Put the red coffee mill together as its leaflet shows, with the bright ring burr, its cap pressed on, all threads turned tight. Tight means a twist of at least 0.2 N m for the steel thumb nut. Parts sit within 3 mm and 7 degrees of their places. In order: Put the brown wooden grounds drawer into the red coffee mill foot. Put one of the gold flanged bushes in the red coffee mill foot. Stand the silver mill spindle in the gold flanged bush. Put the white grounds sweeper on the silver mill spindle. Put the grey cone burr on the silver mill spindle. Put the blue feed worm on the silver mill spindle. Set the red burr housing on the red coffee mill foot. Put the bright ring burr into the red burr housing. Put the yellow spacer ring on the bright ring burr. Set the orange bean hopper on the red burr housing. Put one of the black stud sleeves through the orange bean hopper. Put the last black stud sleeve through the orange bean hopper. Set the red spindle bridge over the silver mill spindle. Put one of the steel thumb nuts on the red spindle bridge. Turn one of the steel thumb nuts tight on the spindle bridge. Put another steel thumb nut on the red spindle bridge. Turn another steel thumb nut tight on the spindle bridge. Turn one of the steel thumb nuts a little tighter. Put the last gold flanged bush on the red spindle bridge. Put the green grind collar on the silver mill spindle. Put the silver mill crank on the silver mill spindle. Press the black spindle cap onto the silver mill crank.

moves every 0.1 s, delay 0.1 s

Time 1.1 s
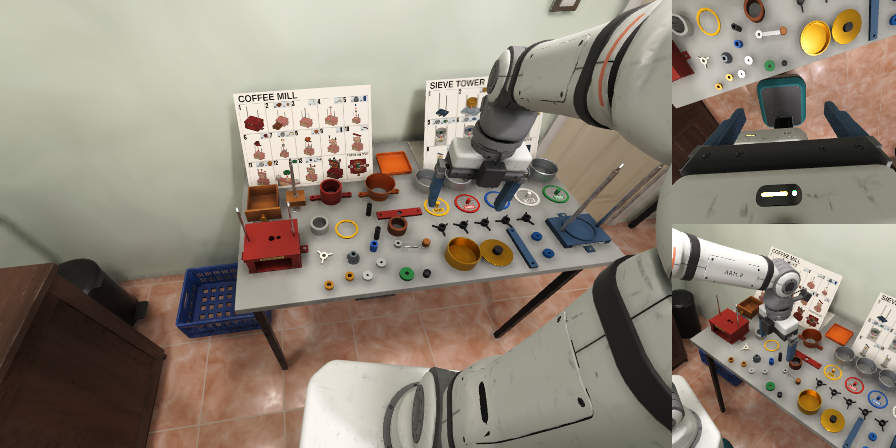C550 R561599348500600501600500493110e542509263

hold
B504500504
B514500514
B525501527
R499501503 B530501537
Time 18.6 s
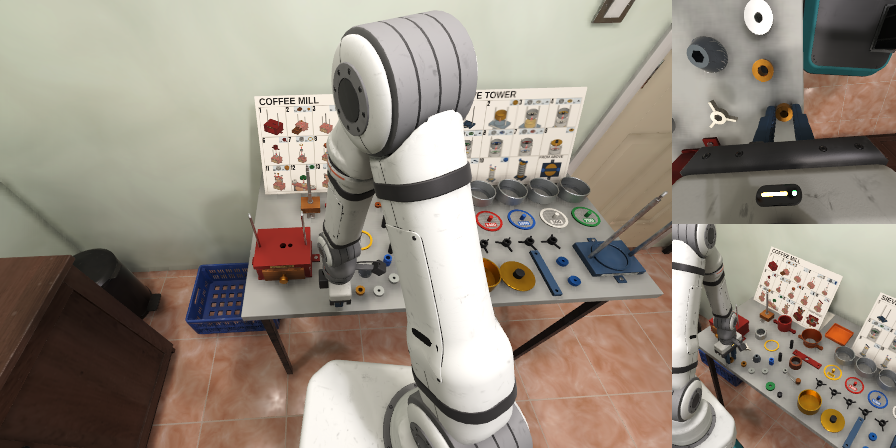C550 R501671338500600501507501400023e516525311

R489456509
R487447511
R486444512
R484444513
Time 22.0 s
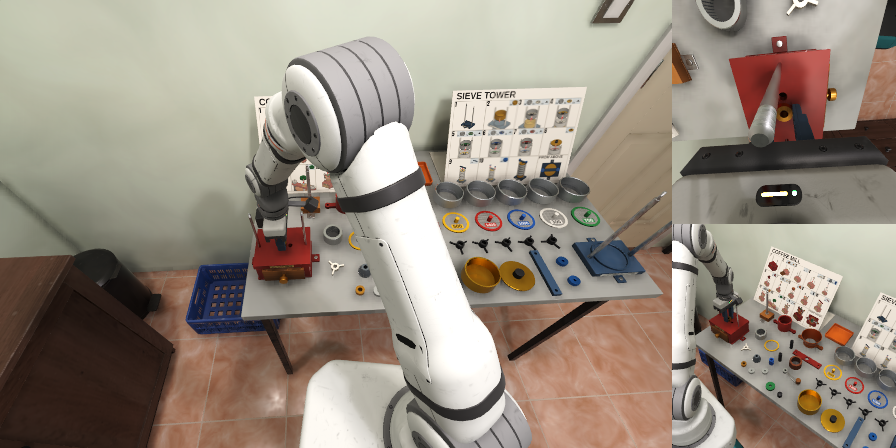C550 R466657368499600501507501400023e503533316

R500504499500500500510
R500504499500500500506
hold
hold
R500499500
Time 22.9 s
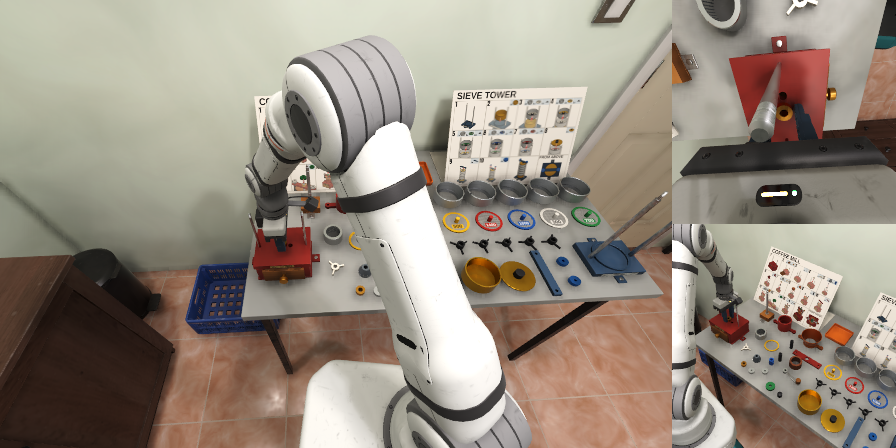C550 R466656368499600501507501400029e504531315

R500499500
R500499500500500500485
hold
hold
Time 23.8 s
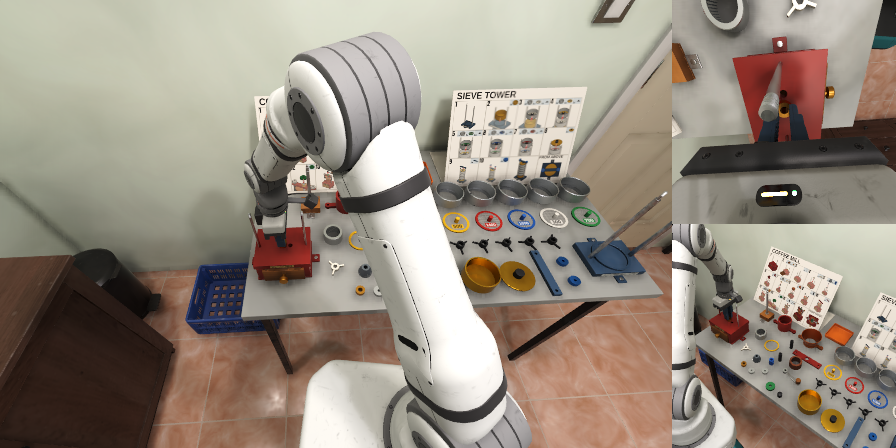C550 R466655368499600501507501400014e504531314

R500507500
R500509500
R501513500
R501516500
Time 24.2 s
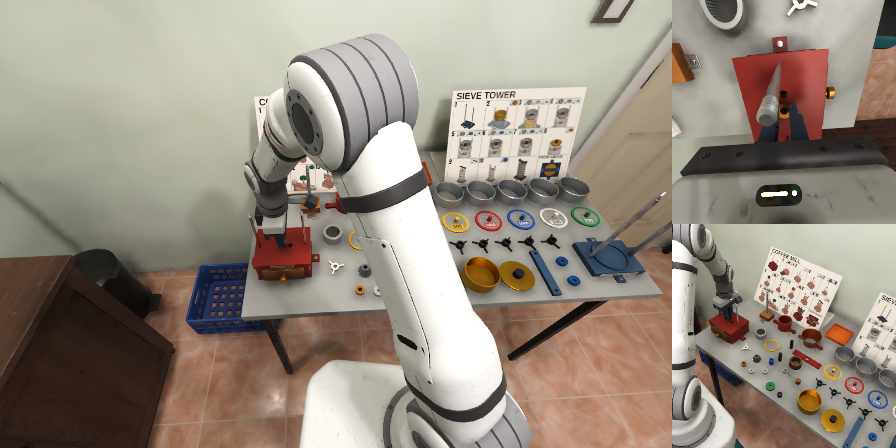C550 R465656369499600501507501400014e503532316

R501517499
R500517499
hold
hold
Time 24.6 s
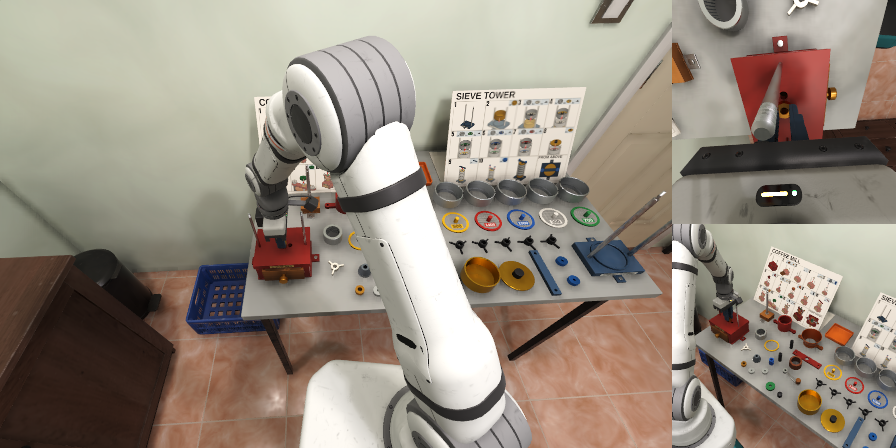C550 R465657369499600501507501400014e503532316

R501507500
R501497502499499500500
R503483507499493500500
R505467515500486500500
R507456524501478500500
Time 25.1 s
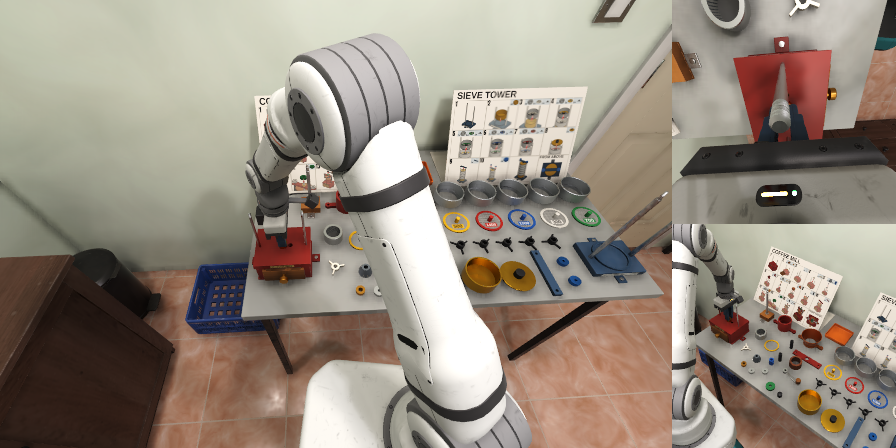C550 R466652370499600500513500401014e506530314

R509454531500472500516
R512459540500464500500
R514466546500458500500
R515473552500453499500
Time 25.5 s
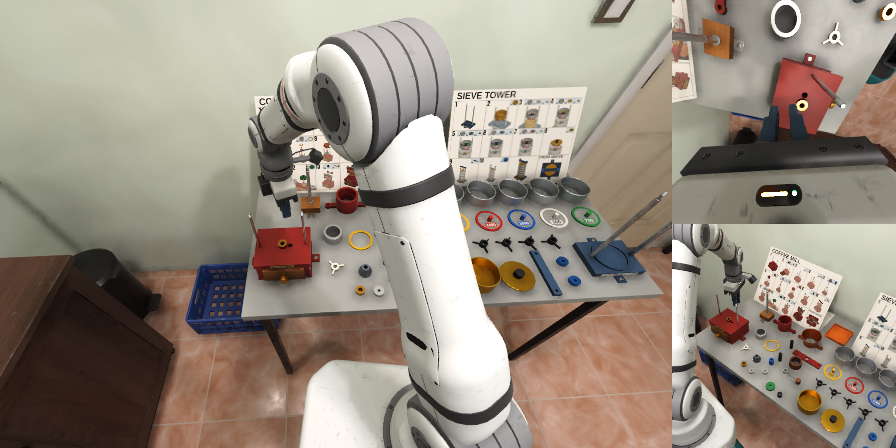C550 R471634386499600501559501419026e511529316

R516478554500451499500
R516481554500450500500
R515484552500452500500
R513489545501459500500
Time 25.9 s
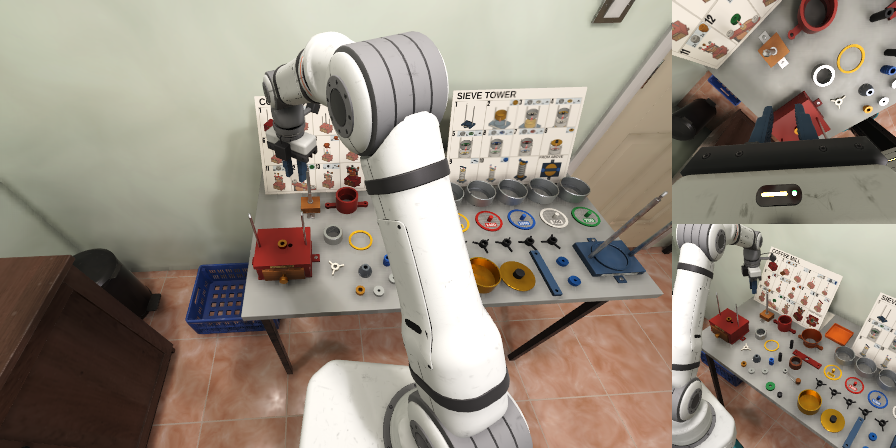C550 R477626405499600500594501466030e513537327

R510497534501468500500
R506506520501480500500
R503513510500490500500
R501512503
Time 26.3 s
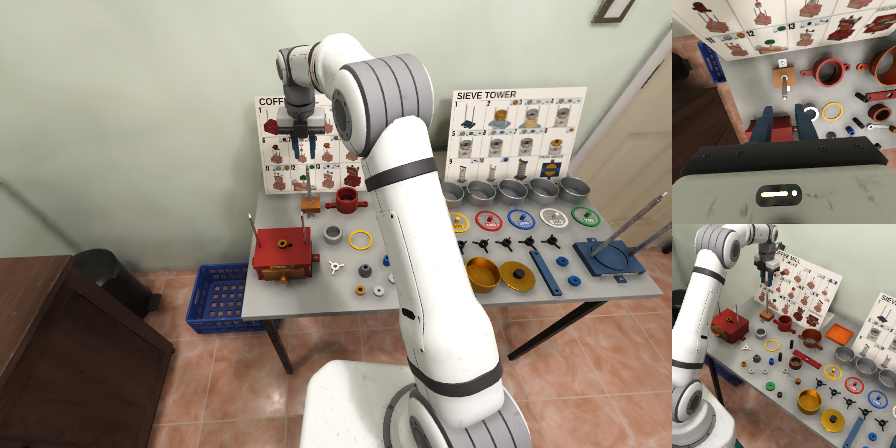C550 R480626417500600501600500506030e513544334

R500506501
hold
hold
R500508500
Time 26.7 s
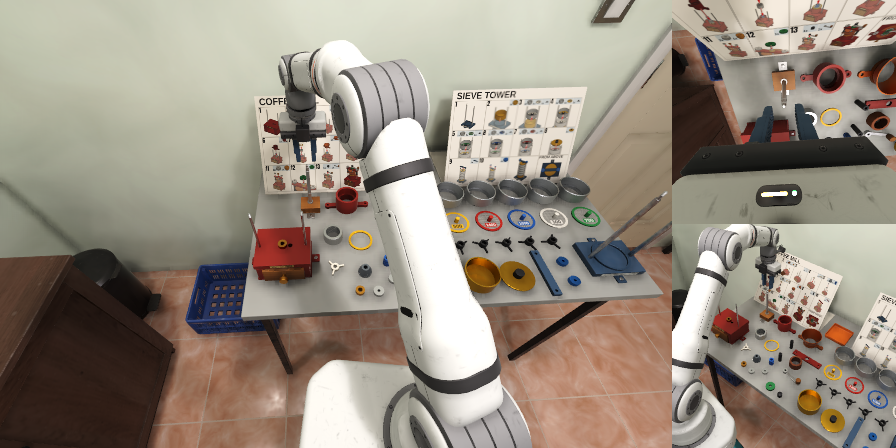C550 R480628417500600501600500506030e513544334

R500516500
R500525499
R500529500
R500532500
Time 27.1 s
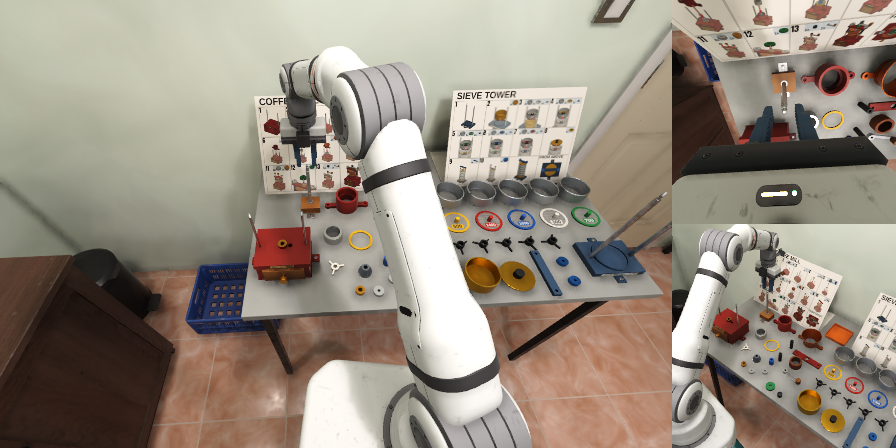C550 R480637418500600501600500506030e512547336

R500532500
R500525500
R501518499
R500509500
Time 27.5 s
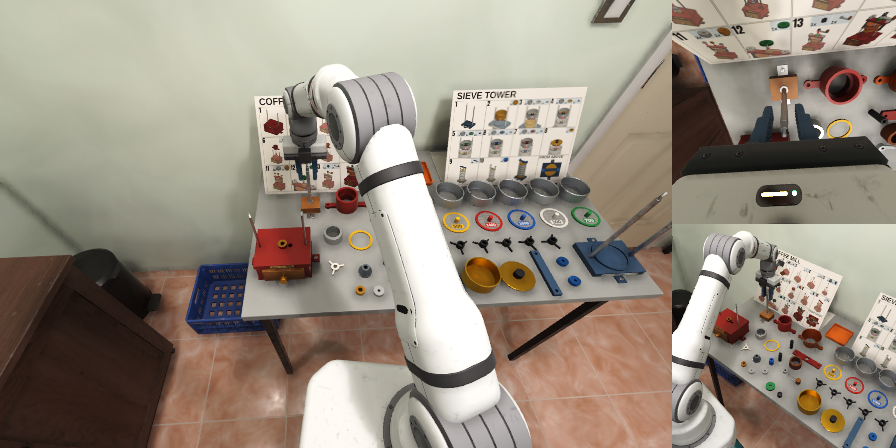C550 R480647418500600501600500506030e511551339

R500504500
hold
hold
R500500499500499500470
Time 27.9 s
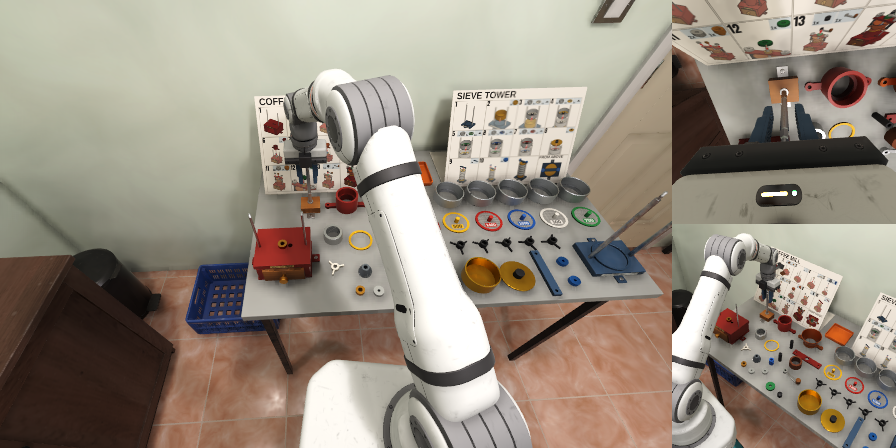C550 R480648418500600501600500506030e511551339

hold
hold
hold
hold
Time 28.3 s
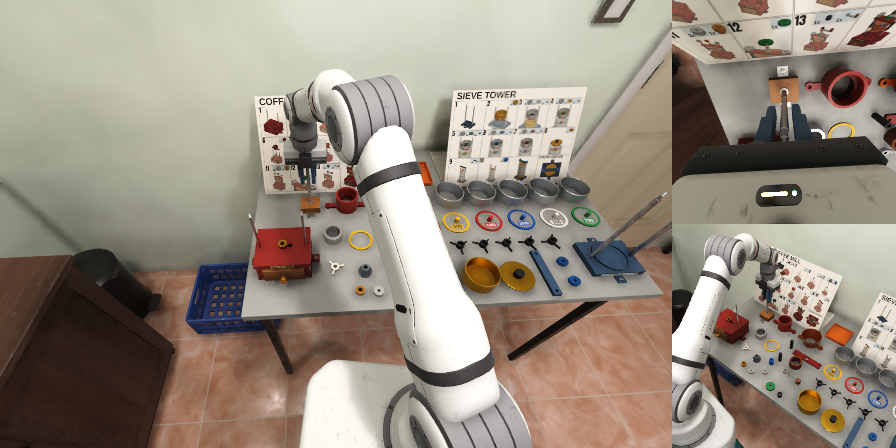C550 R480648418500600501600500507012e511551339

hold
hold
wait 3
R500490500
R500481500
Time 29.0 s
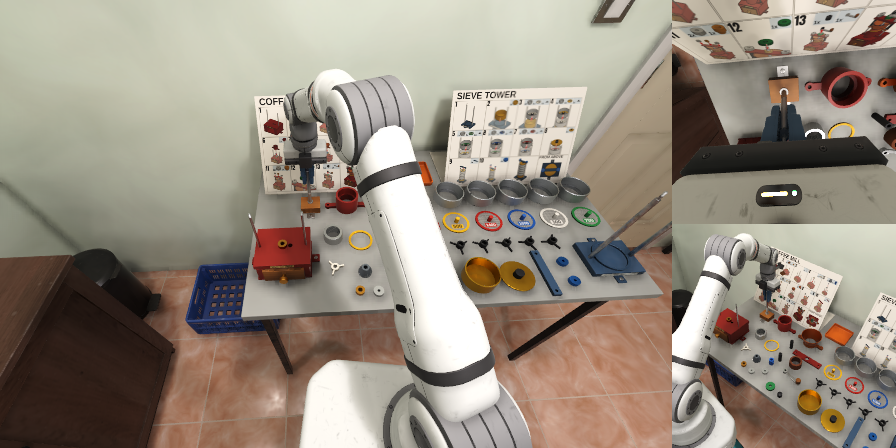C550 R480648417500600501600500507009e511551339

R499475497
R498474492
R495469483
R493462475
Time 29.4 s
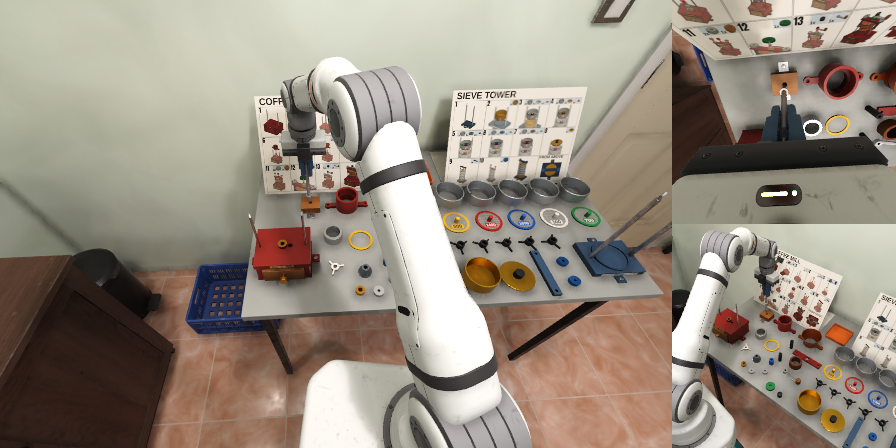C550 R480637414500600501600500507009e512545334

R491457468
R489458463
R487467456
R485479450
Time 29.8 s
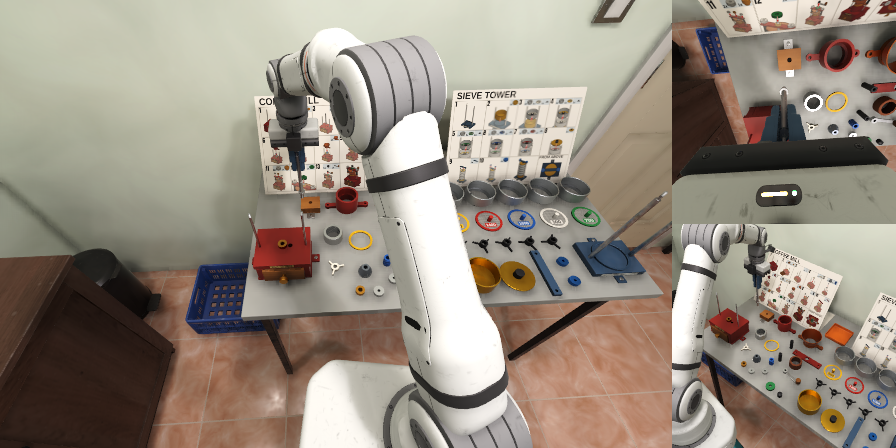C550 R475622400500600501600500507009e513532321

R484492445
R484502445
R485509449
R487512455
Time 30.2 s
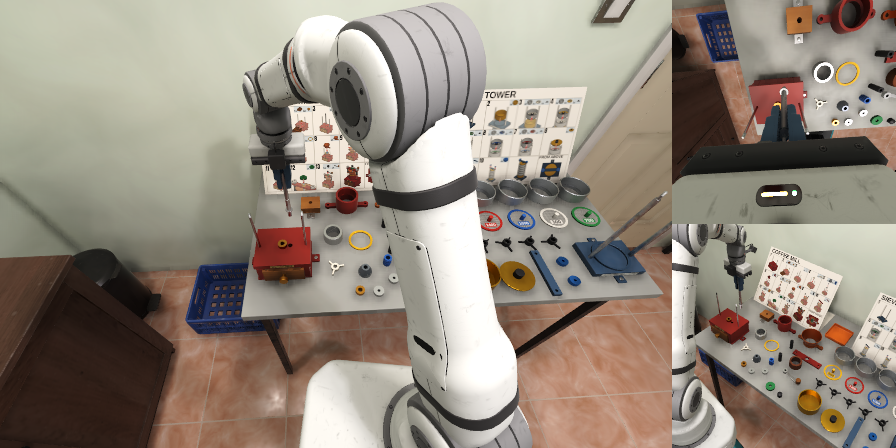C550 R468622376500600501600500507009e514523307

R490511466
R493508477
R496505488
R498502495
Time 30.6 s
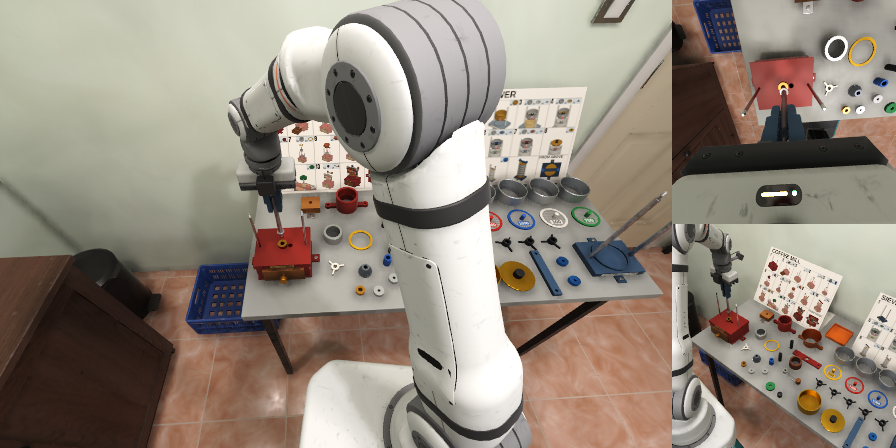C550 R466625368500600501600500507009e513521302

hold
hold
hold
R501504500
R501509500
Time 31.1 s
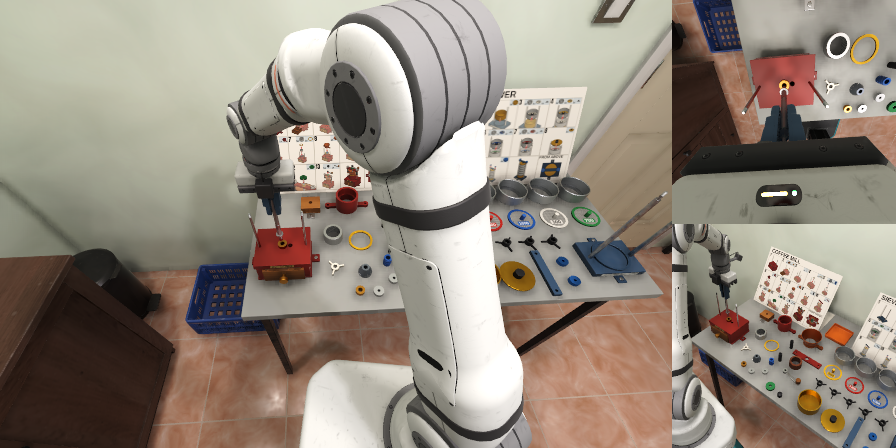C550 R466626367499600501600501507009e513521302

R501511500
R500509501
R500507500
R500506500
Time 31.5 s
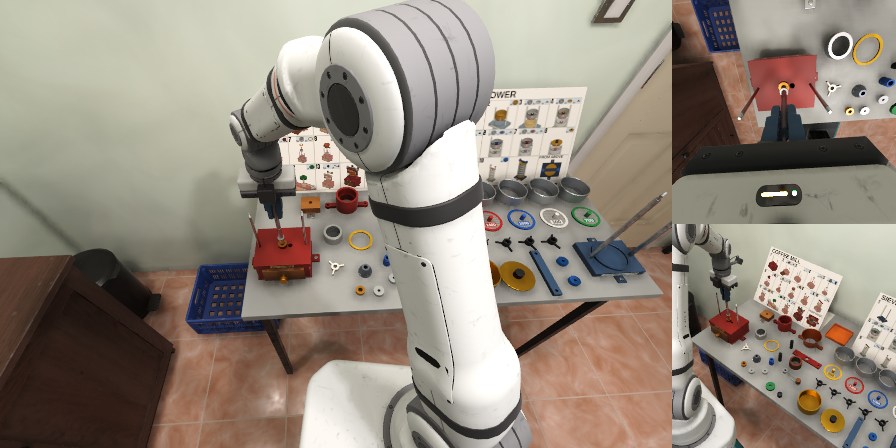C550 R466630368499600500600501507009e512522304

hold
R500501500
hold
hold
R500505500
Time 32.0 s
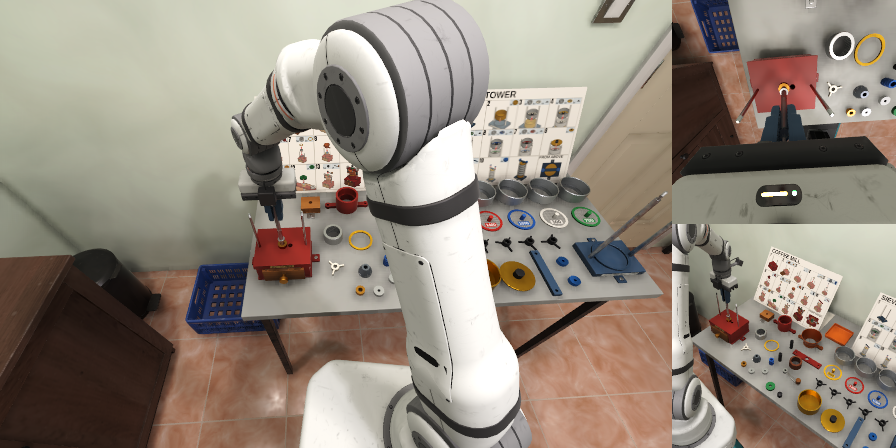C550 R466631368499600501600501507009e512523304

R500511500
R500512500
R501509499
R501504499
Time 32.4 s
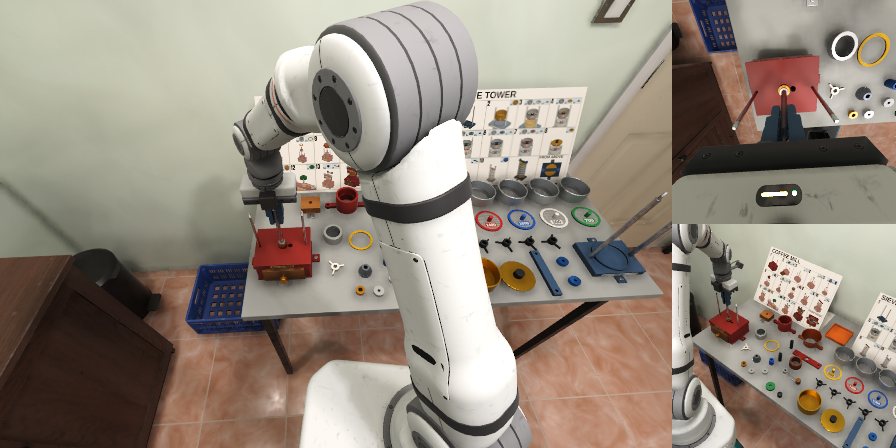C550 R466635368499600501600501507009e511524306

hold
R500500500
hold
hold
R500500500500500500517
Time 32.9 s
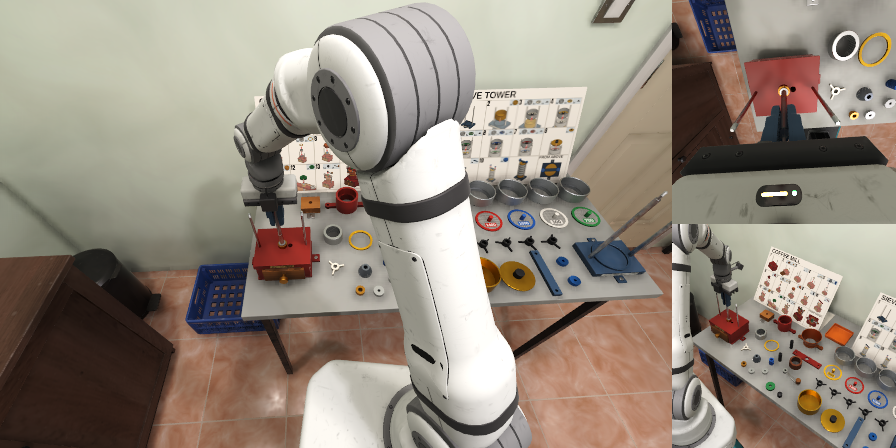C550 R466635368499600501600501507009e510524306

hold
hold
hold
hold
hold
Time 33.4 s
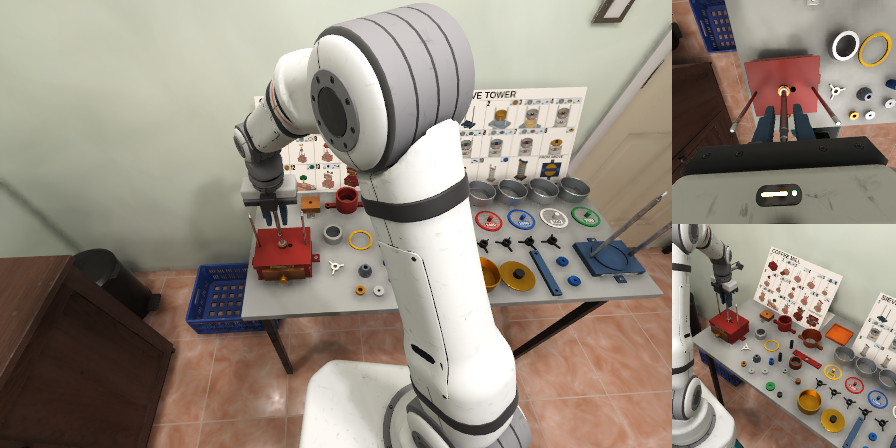C550 R466635368499600501600501507026e510524306

hold
hold
hold
R500491499
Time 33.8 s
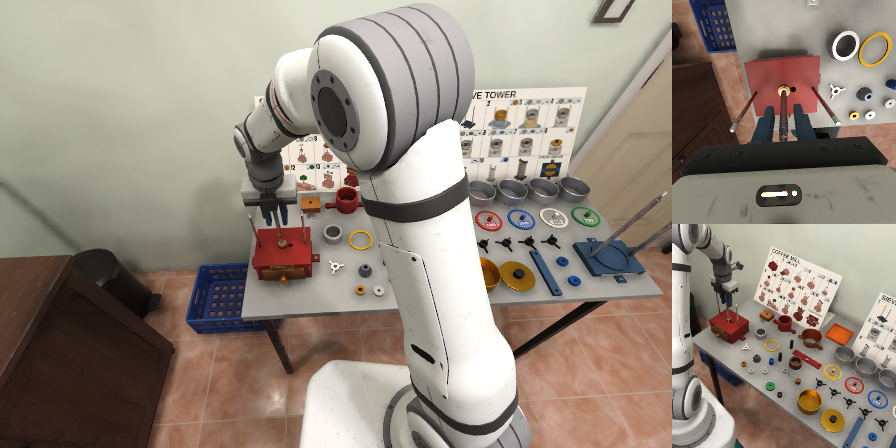C550 R466635368499600501600501507026e510524306

R500481500
R500467500
R500458500
R501449499500501500500
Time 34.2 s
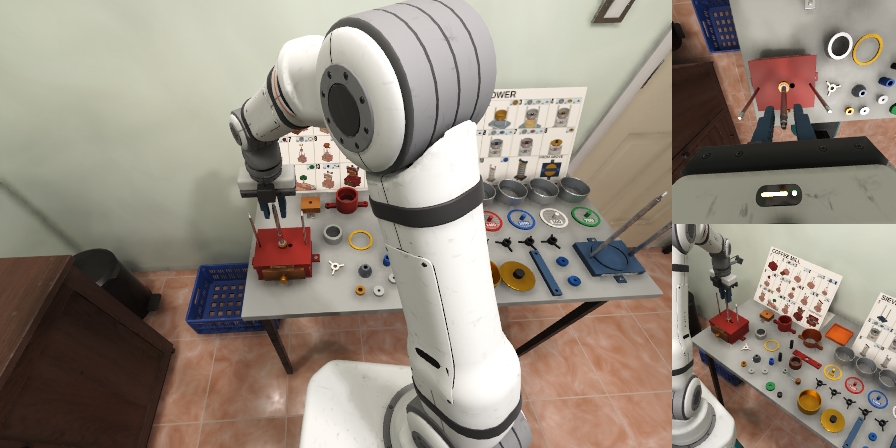C550 R466621368499600501600501507026e514521302

R503448498499505500500
R509456497496513500500
R514469496494522500522
R521488493491532501500
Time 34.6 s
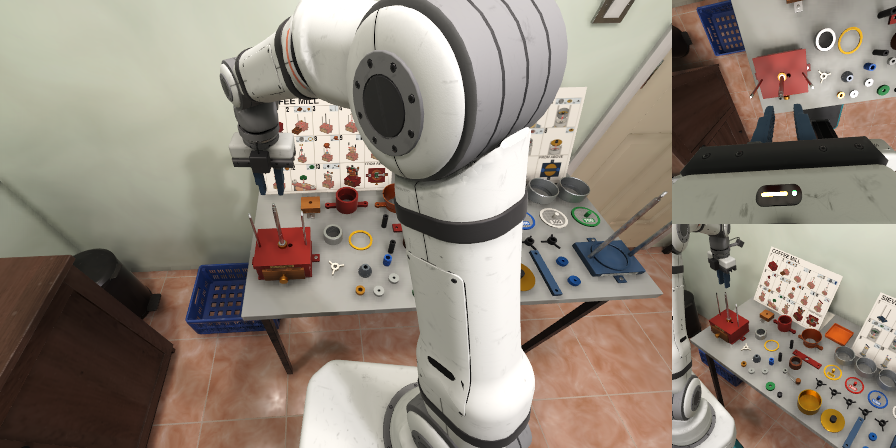C550 R469606366499600497600501490027e519517297

R524505491490540503500
R527518491489544505500
R526525492490545507500
R526528492491545508500
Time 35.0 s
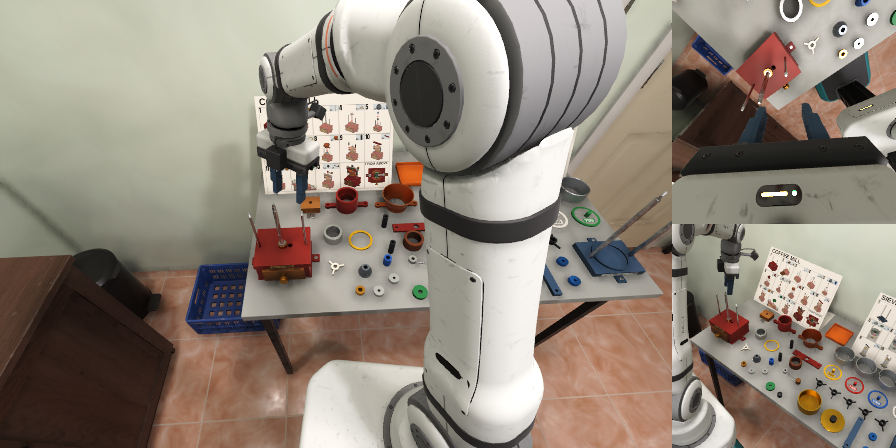C550 R479612363486598486578502437048e525516296

R525527493493545509500
R526527494494545510500
R526529495496544511500
R525534496498543511500
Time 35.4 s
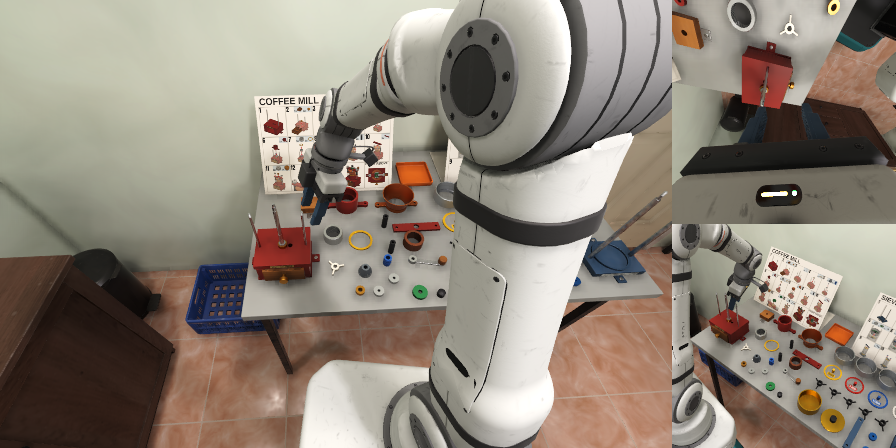C550 R489623361465593492525502403048e532514294

R524540497499540510500
R520546498500533508500
R515549499501524506500
R509551500501514503500
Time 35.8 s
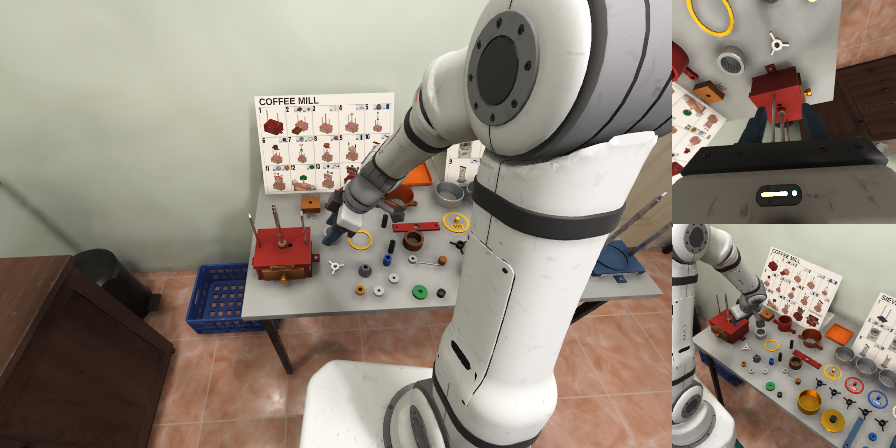C550 R497641360454588511479501402048e535516299

R505551500501507501500
R502549500500503500500
R501544499
R500533500
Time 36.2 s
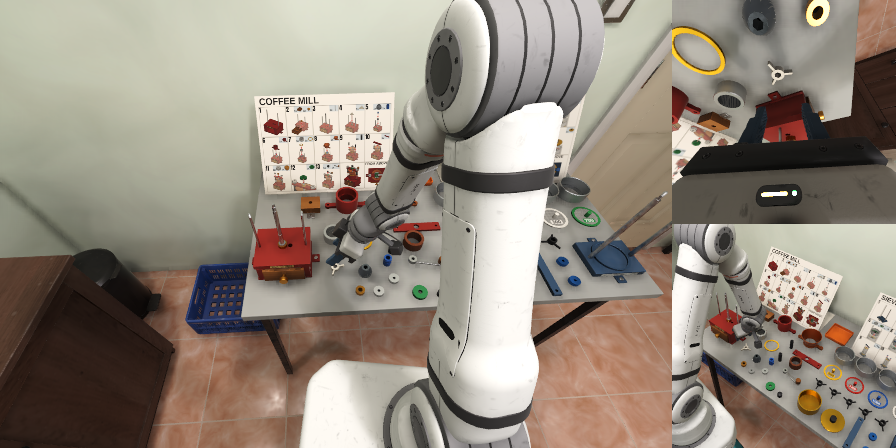C550 R499663360454587514472501404048e532524316

R500523500
R500512500
R500505500
hold
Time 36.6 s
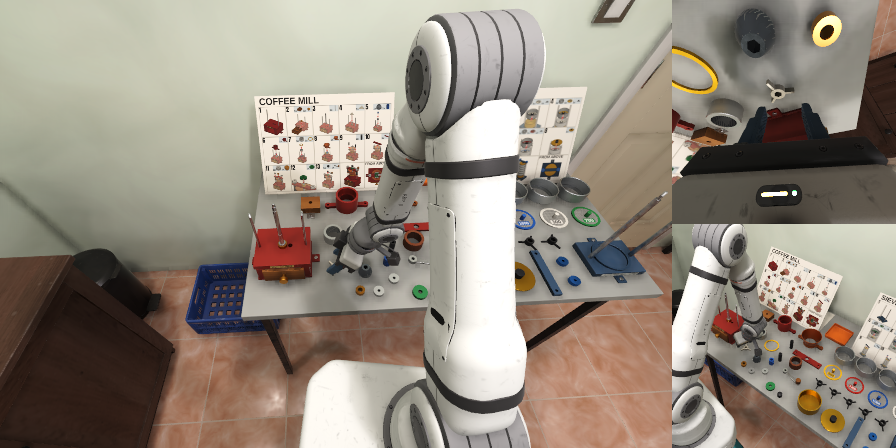C550 R499667360454587515472501404048e531529322

hold
R499508500
R499516501
R499520501
